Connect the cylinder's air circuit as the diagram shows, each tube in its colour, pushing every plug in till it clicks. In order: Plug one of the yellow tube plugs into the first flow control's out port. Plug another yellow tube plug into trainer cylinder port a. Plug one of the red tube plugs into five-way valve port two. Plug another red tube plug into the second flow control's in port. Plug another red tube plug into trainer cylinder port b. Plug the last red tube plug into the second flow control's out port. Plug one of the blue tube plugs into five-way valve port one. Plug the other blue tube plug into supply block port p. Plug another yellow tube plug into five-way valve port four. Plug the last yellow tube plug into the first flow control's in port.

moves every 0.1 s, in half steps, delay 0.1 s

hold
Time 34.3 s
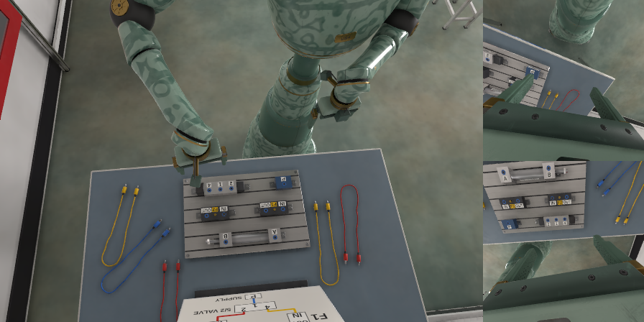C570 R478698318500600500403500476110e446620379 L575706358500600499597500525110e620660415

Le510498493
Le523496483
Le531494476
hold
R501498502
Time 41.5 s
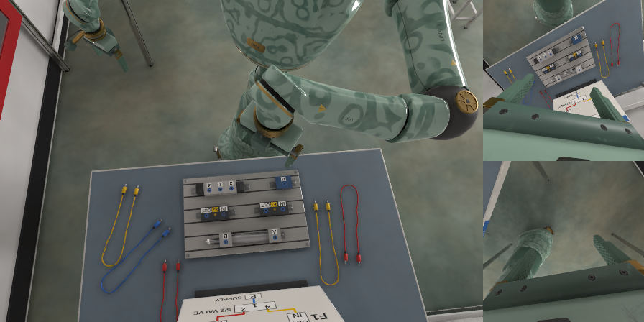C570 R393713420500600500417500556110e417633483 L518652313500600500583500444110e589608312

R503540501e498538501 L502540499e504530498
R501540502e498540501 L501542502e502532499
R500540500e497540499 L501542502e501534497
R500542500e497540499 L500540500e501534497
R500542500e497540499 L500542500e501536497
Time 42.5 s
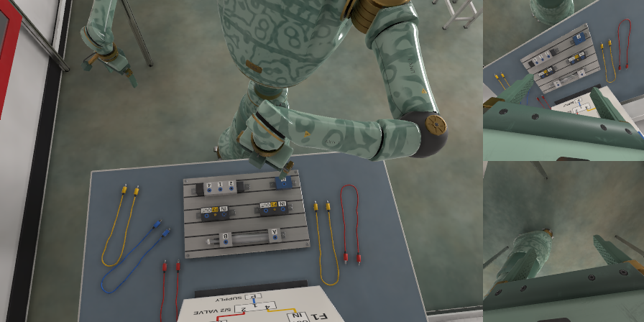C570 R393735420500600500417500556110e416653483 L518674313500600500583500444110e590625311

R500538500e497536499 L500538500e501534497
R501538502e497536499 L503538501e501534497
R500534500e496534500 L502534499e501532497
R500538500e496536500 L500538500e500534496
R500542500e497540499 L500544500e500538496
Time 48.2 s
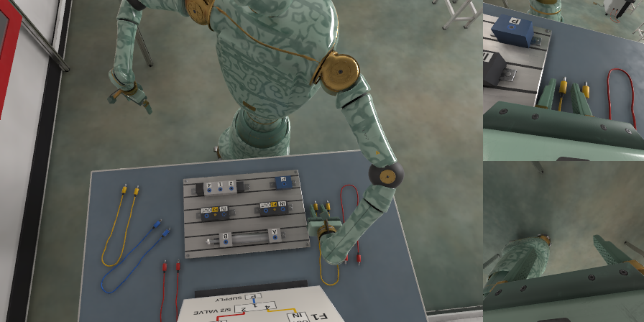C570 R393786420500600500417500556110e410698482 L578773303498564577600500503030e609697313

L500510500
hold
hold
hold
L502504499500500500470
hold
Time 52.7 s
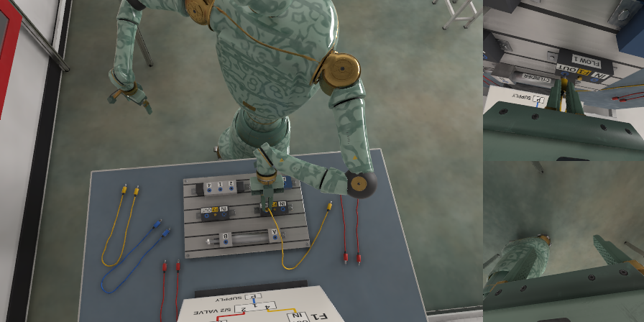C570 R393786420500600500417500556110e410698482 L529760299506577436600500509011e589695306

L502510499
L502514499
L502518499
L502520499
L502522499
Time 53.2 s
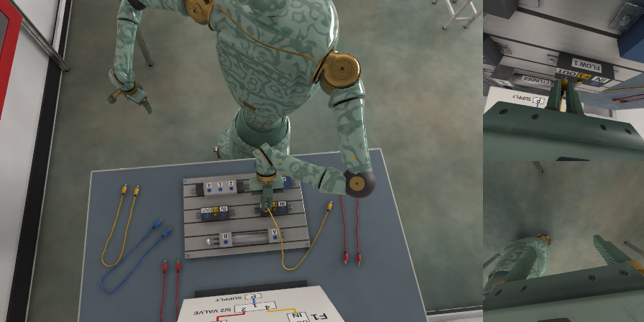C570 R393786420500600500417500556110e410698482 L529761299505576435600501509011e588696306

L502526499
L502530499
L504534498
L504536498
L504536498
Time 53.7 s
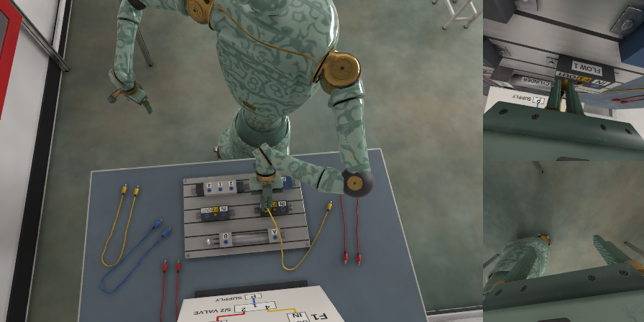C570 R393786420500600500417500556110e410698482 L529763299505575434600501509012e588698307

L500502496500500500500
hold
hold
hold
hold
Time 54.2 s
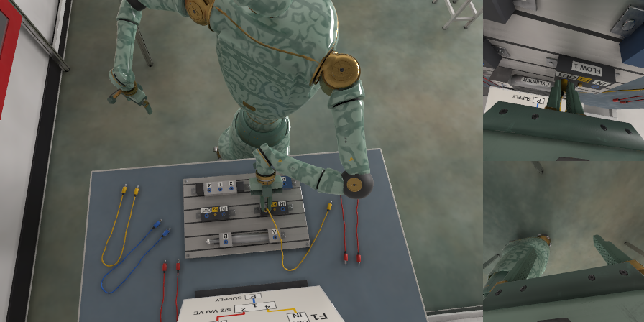C570 R393786420500600500417500556110e410698482 L529763299505574433600501509011e588698307

hold
L500500500500500500500
hold
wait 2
L500500500500500500512
hold
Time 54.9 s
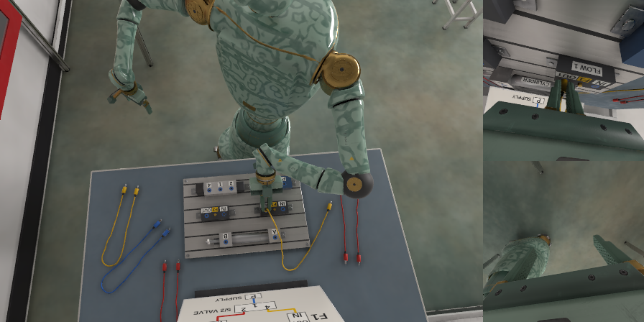C570 R393786420500600500417500556110e410698482 L529763299506575434600500509012e588698307

hold
L500494504
L499486512
L498482514
L499480512e506510504
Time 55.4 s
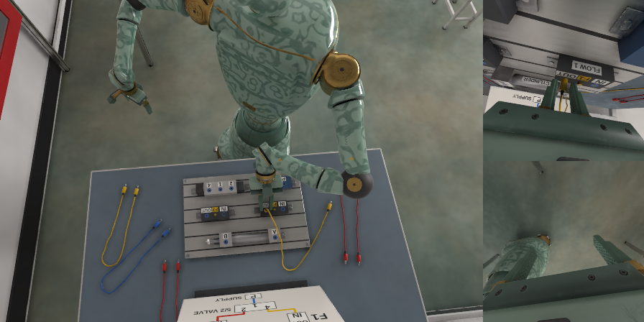C570 R393786420500600500417500556110e410698482 L529761300506575434600500509023e588698307

L502470510502500499500e518520509
L509456514505500497522e528536518
L518442516514500493500e535520514
L531436514528502489500e536476501
L546440513541504485500e550446494
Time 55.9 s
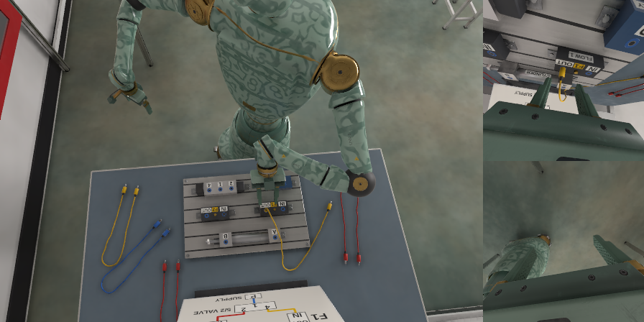C570 R393786420500600500417500556110e410698482 L531750304508580440600496508045e595700309

L561452511550506485500
L571466506555508489500
L577478503554510492500
L580490500548510495500
L581500497541512498500
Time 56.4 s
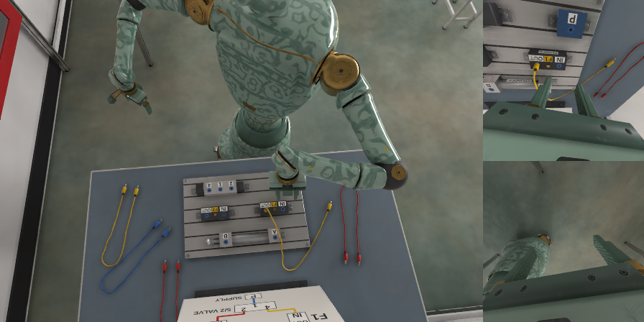C570 R393786420500600500417500556110e410698482 L547740305514596477599485497045e612689312

L580510495533512500500
L577516494528512498500
L575524491529512495500
L574530492531514492500
L572538493536514487500
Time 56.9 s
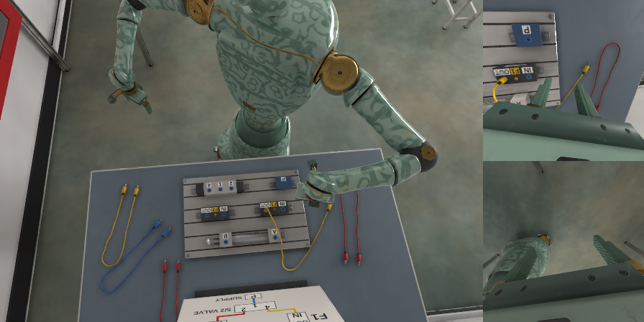C570 R393786420500600500417500556110e410698482 L568743304515599507597486481045e628683322

R500500500 L567542492542512487500
L559548494550510485500
L553552495558508483500
L539552495560508487500
L527548496561506493500
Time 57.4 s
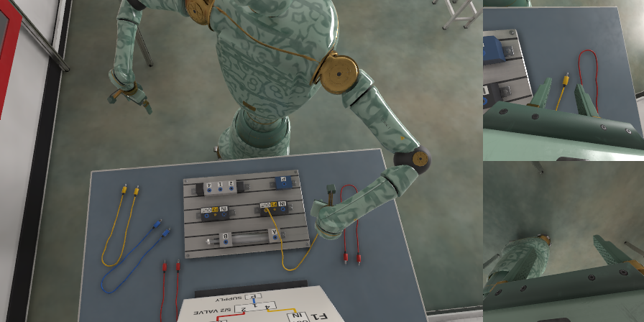C570 R393786420500600500417500556110e410698482 L586755302530584546592487464045e624689320

L515540499551504496500e423534464
L508532498534502497500e436520473
L504522498517502499500e459514484
L503514501e480508492
L501508502500500500500
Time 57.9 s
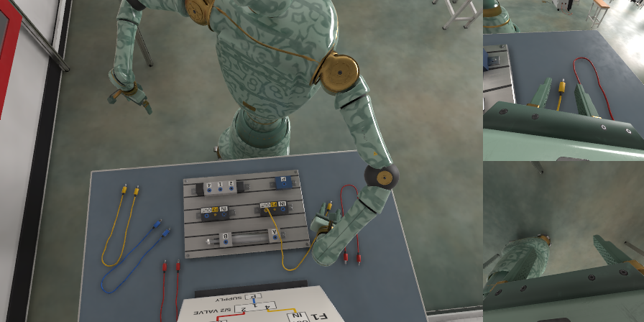C570 R393786420500600500417500556110e410698482 L590766301534557575591500458045e606698312

L500504500500500500500
hold
hold
hold
hold
hold
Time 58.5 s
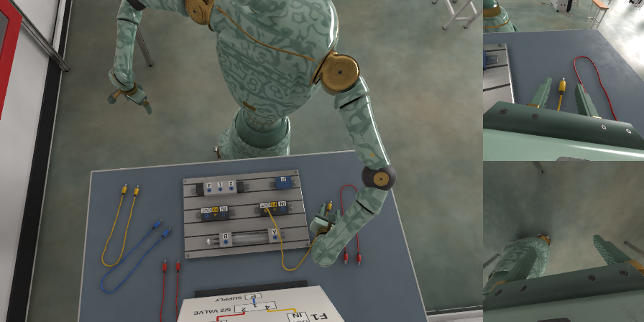C570 R393786420500600500417500556110e410698482 L590767301534557575591500458045e605698312

L506508508500498500484
L510516515
L509518514
L504518509
L503520505500498500500
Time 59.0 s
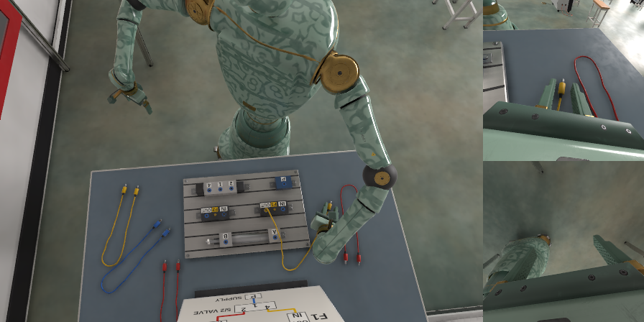C570 R393786420500600500417500556110e410698482 L591770303534557575591500459029e607700313

L501520502
L501514502
L500510500
hold
hold
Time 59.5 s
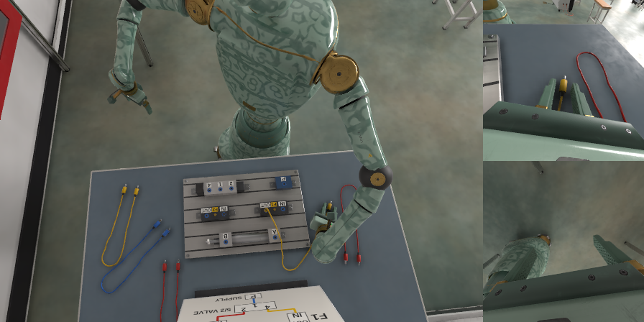C570 R393786420500600500417500556110e410698482 L592774304533557575592500460029e605703313

L500500500498500501471
hold
L500500500500500500500
hold
hold
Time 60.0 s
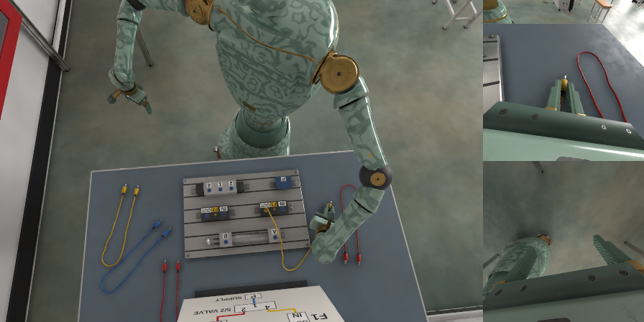C570 R393786420500600500417500556110e410698482 L591774304533557575591500460011e605703313

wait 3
L500482500
L495458498497500499500
L480430490486500502500
L465410481471500505500
L445408473455498508500
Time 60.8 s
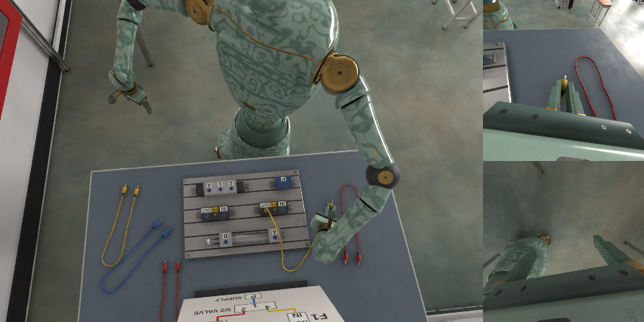C570 R393786420500600500417500556110e410698482 L589766303533561572591498459011e610696313

L430416465443496511500
L417428455438496514500
L408440451439494516500
L402454447440494518500
L396464445436494519500
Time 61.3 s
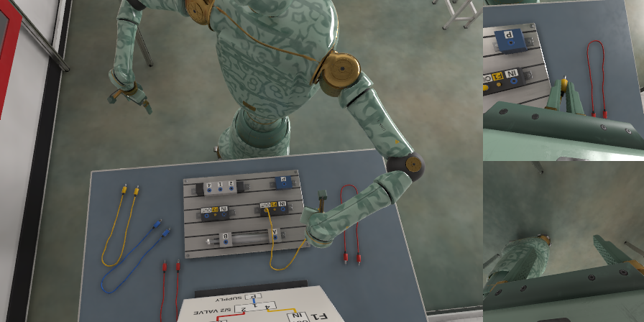C570 R393786420500600500417500556110e410698482 L567743291521594527594488467011e616683314

L396478445437494521500
L394492444438494523500
L404518446438494523500
L421542455439496525500
L455558475443496525500
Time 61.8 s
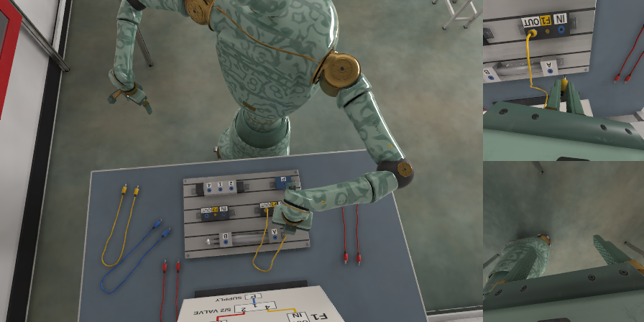C570 R393786420500600500417500556110e410698482 L542741278504597477597491479011e610687311

L483562493451498523500
L498548501467500515500
L502532504486500507500
L504518503
hold
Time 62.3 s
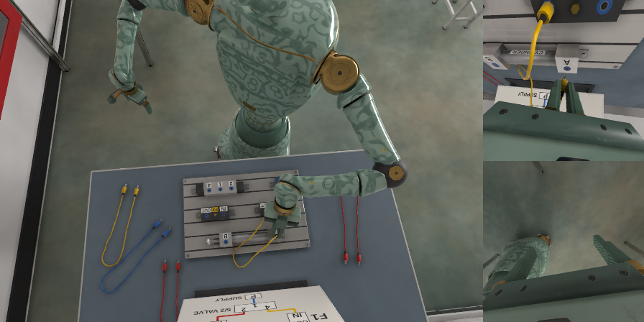C570 R393786420500600500417500556110e410698482 L536753274490582444598501483011e612696314

hold
hold
hold
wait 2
L502502499
L502506499
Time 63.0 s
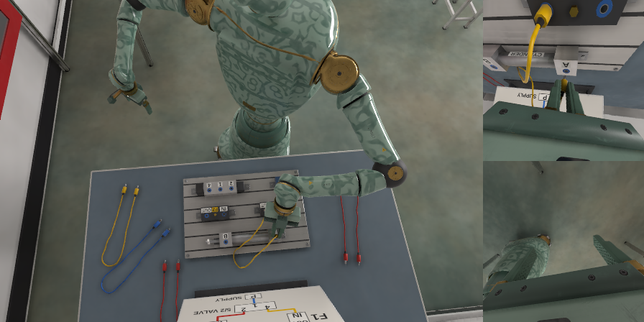C570 R393786420500600500417500556110e410698482 L536754274490582444598500483011e612696314

L502510499
L502510499
L502510499
L500510500
L500510500
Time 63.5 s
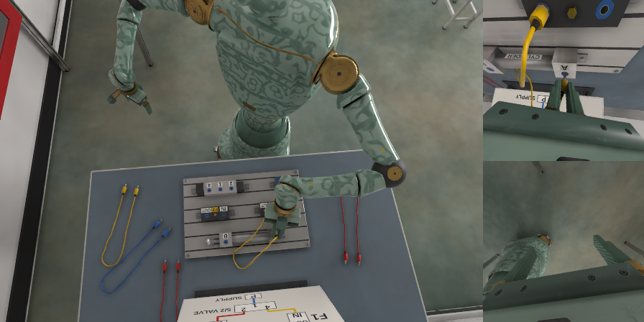C570 R393786420500600500417500556110e410698482 L536757274490582444599500483011e612697315

L500510500
L501514502
L500516500
L500518500
L500518500
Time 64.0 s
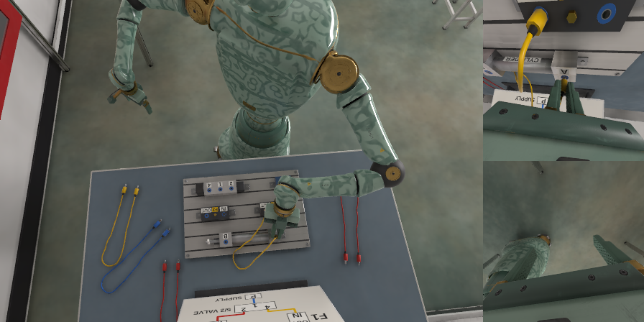C570 R393786420500600500417500556110e410698482 L536759274490582443599500483011e612698315

L502522499
L502526499
L502530499
L502534499
L502534499
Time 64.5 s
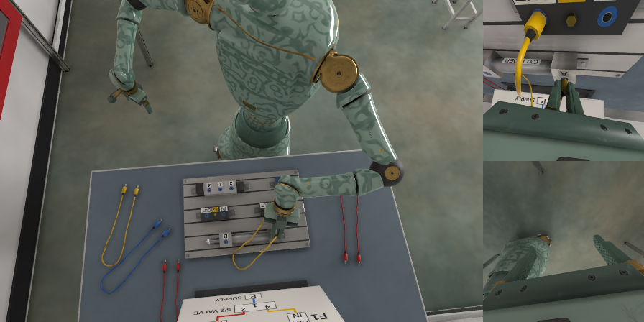C570 R393786420500600500417500556110e410698482 L536760274489581442599500483011e612699315

L502536499
L502542499
L502546499
L500504496502500499500
hold
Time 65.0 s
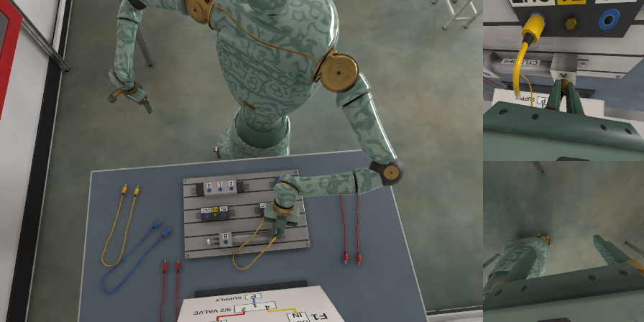C570 R393786421500600500417500556110e410698482 L536760274489579440599501483012e612700315

hold
hold
hold
hold
L499500498
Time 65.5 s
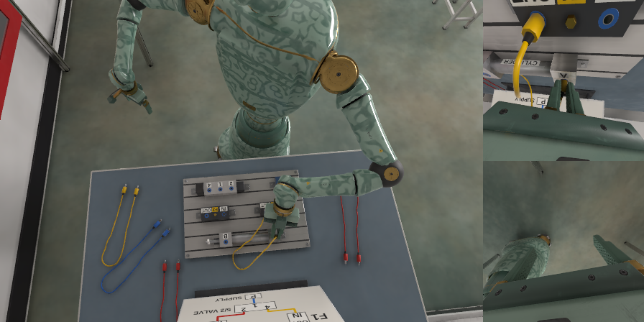C570 R393786420500600500417500556110e410698482 L536760274489580441599500483011e612699315

hold
hold
hold
L500500500
hold
hold
hold
L500500500500500500512
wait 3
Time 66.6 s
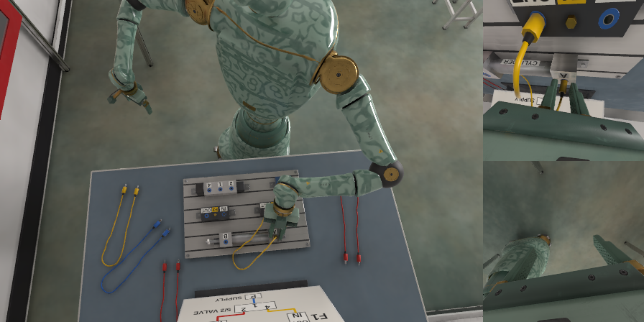C570 R393786420500600500417500556110e410698482 L536760274490580441599500483023e612699315

L501498502
L501492506
L503486512
L503482512
L503480507
L506468508
